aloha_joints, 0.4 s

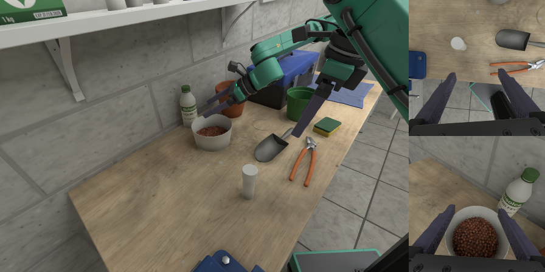R joints 105 76 -116 96 -137 35 58, 599 -381 164, 82 -17 -54, -18 -98 5, 80. L joints 78 -3 -55 82 -119 111 37, 396 -121 258, 20 -14 -97, -57 -82 0, 78. Torso joints 837. Camera 594 224 500, 4 -79 -61, -100 1 -8
[1.370, -0.050, -0.966, 1.440, -2.072, 1.943, 0.640, 0.97, 1.828, 1.328, -2.023, 1.672, -2.384, 0.607, 1.008, 1.00, 0.837]

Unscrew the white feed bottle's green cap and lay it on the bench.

[1.367, -0.048, -0.967, 1.444, -2.073, 1.943, 0.642, 0.97, 1.748, 1.200, -1.950, 1.491, -2.516, 0.762, 1.274, 1.00, 0.837]
